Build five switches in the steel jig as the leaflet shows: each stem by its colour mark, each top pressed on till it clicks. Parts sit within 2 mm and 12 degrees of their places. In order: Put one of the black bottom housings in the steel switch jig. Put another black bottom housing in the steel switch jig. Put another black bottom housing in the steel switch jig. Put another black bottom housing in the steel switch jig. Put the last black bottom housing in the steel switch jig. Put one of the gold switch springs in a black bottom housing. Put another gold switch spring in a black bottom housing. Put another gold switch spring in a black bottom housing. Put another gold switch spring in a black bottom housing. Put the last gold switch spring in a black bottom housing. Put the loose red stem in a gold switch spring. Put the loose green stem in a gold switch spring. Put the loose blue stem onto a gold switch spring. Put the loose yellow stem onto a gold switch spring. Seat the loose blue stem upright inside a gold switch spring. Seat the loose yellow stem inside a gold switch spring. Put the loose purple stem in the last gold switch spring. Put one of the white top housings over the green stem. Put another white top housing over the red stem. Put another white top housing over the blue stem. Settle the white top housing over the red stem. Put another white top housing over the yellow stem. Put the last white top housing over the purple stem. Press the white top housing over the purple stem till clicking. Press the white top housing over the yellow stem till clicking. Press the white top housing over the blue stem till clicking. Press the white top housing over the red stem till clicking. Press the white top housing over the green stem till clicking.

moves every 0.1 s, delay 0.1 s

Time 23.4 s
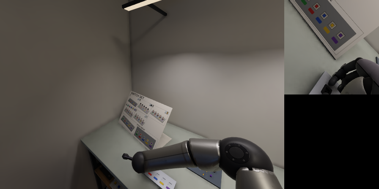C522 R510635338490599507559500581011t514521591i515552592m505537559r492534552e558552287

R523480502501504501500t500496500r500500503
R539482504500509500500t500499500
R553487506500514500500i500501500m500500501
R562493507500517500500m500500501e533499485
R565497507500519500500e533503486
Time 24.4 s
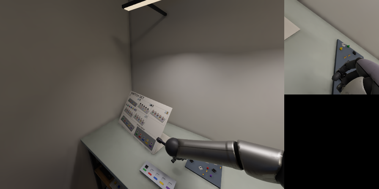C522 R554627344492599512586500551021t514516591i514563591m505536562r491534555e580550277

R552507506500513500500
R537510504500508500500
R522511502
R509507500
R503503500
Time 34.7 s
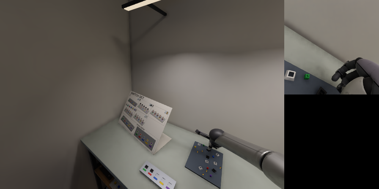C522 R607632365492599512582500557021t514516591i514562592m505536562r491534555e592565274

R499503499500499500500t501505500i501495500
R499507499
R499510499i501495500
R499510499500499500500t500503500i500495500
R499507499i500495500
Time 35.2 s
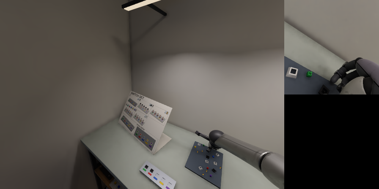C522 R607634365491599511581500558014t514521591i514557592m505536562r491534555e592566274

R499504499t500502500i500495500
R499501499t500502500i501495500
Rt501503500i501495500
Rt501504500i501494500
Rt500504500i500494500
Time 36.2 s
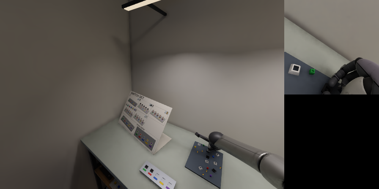C522 R607636365491599511581501559005t515525590i515548591m505537561r491534554e592567275

Rm500500498
R499494500
R498488499
R491481496
R482478492e504487490
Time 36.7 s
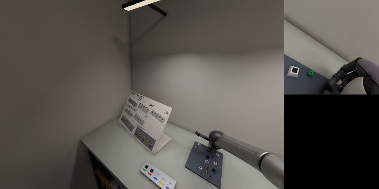C522 R607634365491599511581501559005t515526590i515548592m505537558r492534552e592566274

R466479486500499499500e505483487
R453484480500497499500
R443490476500495500500
R439495474500494500500
R437498473500493500500e498486494
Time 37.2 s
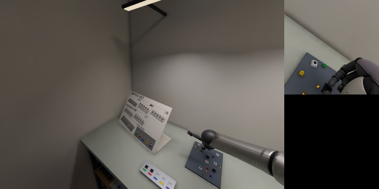C522 R590627358491599511579500562005t515526590i515548592m505537558r492534552e594559270

R437499473500492500500e496488497
R437500473499492500500e493489500
R437499474499492500500e490489504
R437499474499493500500
R437499474500493501500
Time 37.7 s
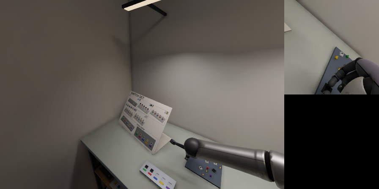C522 R563627346491599510571500570005t515526590i515548592m505537558r492534552e591553269

R437499473500493501500
R438500473500492500500
R438501474500492500500e475492515
R440504475500493500500
R447508478
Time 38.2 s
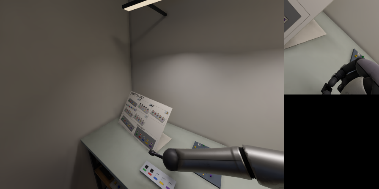C522 R539627336490599509564499577005t515526590i515548592m505537558r492534552e582547274

R458511482499497500500
R473514488
R486514494i501497498
R495509498
hold
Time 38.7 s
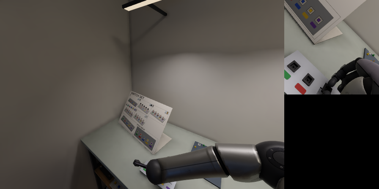C522 R523633329489599508560500580005t515525591i515548592m505537558r492534552e572547280

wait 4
R500500500
hold
R500500500
hold
hold
R499500499500501500500
R499500498
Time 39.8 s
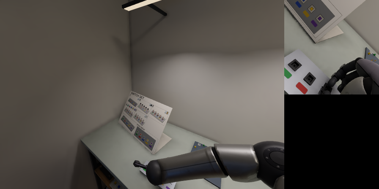C522 R523633329489599508560500580005t515525591i516548592m505537558r492534552e571548281

R499501498
R499503499
R499504499
hold
R499503499
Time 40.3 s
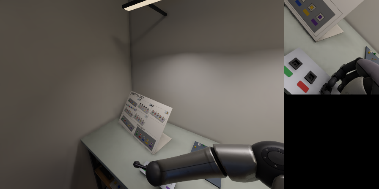C522 R523634328489599508561500579005t515525591i516548592m505537558r492534552e571549281

hold
R500502500
hold
hold
hold
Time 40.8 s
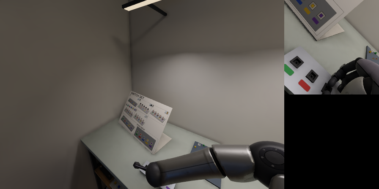C522 R523635328489599508561500579005t515525591i516548592m505537558r492534552e571549282

Rt500501500i500498500
R499499499500500499500t499500500i500500501
Rt500498500i500502500
R499499500499500499500t500497500i500504500
R499497500500500500500t500496500i500505500
R500494500t499490500i498512499m500500502r500500501
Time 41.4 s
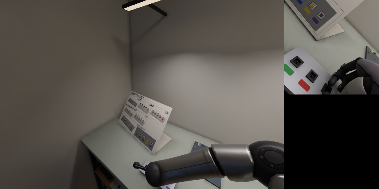C522 R523635328490599508561500579008t514523591i516550592m505537558r492534552e570549282

R501489499501500501500t499493500i498511499m500500503r500500502
R505485499t499496500m500500503r500500503e511496492
R512484500501498500500m500500502
R521485501500496500500
R530488502500490500500m500500501
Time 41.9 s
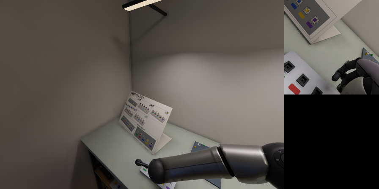C522 R526631329489599508560500580021t513516591i514562591m505536562r492534555e574547279

R537490503500485500500
R542494503500480500500
R544496503500478500500
R545498503500477500500e545518459
R544499503500476500500
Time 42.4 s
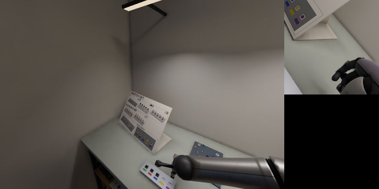C522 R543627330487599505538500592021t513516591i514562591m505536562r491534555e590548266

R544500504500476500500
R544500504500476499500
R545499504501477499500
R545499504501477499500
R545499504501476500500
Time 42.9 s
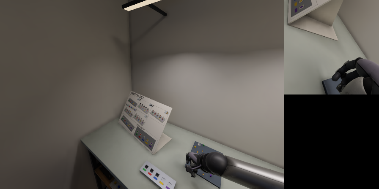C522 R562627332486599500504501600021t513516591i514562591m505536562r491534555e605556250

R544499504500476500500
R544500504500476499500
R544501504500476499500
R542502504501479500500
R538504503501483500500
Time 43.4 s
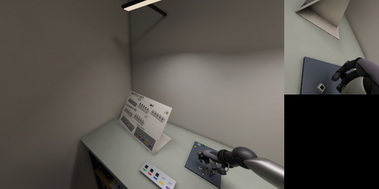C522 R582628334487599495470501595021t513516591i514562591m505536562r491534555e610566244

R531506502501489500500
R524508501
R515508501500497499500
R508507501
hold
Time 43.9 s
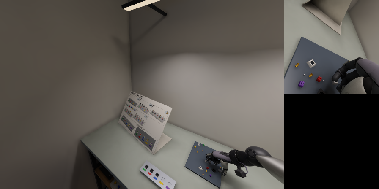C522 R594631335487599494457500590021t513516591i514562591m505536562r491534555e611570246

R500501500
hold
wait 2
R499504499t501505500i501496501
R498508499500499500500
R498511499i501495500
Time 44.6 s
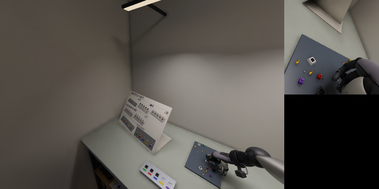C522 R594632335488599494457500590020t513517591i514562591m505536562r491534555e611571246

R498509500t500503500i500495500
R499507500i500495500
Rt500502500i500495500
Rt500502500i500495500
Rt501503500i501495500
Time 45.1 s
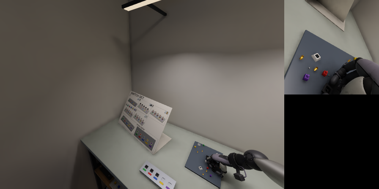C522 R594636335487599493456500590011t514522591i515554592m505536562r491534555e610572247

Rt501503500i501495500
Rt501504500i501495500
Rt500500499i500498499
R499500499t500501498m500500499r500500499
Rm500500498r500500498
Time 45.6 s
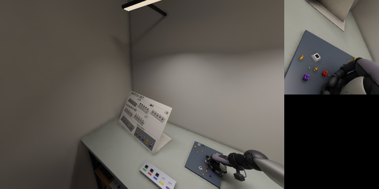C522 R594636335488599494456500590005t515525591i516548592m505536562r491534555e610572247

Rt500502499i500498499m500500497
Rr500500498
hold
R499497500
R499494500
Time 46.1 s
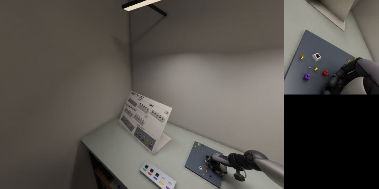C522 R594636335488599494456500590005t515525590i515548591m506536559r492534553e610572247

R498489500
R495484499
R489482498501502500500
R482483497501504500500
R473487495500510500500e502496490
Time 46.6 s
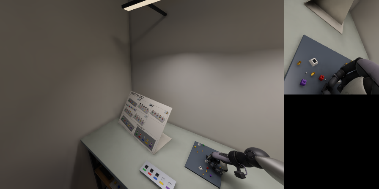C522 R593632335488599494457500590005t515525590i515548592m506536559r492534552e611570246

R465489494499515500500e502495488
R459493493500520500500e500490491
R455495493500522500500e497483497
R454497492500523500500
R454498492500524501500
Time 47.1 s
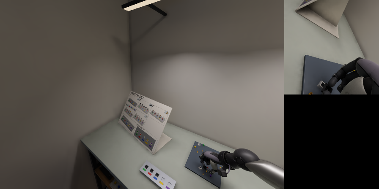C522 R579628332487599497478501598005t515525590i515548592m506536559r492534552e611566242

R454498492501524501500
R454499492501524501500
R454499493500524500500
R454499493500524501500
R454499493501524501500e474484535
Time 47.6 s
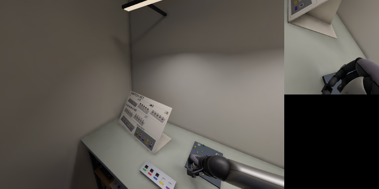C522 R559628329487599501513501599005t515525590i515548592m506536559r492534552e604555250

R454500493501524501500e469485538
R454501493501524500500e462485541
R455503493500524500500
R459505493500521500500
R466507494500517501500
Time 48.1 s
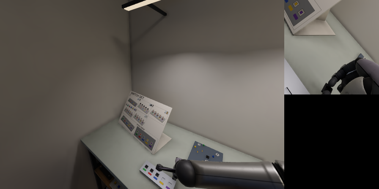C522 R540628326488599507547500588005t515525590i515548592m506536559r492534552e590547266

R475510495500511501500
R483511497
R491511498500502500500
R496508499
R499505499
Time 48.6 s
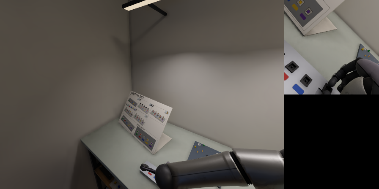C522 R530632324489599508560500580005t515525590i515548592m506536559r492534552e578546276

hold
hold
hold
R498500499500499500500
R497500498
R497502498
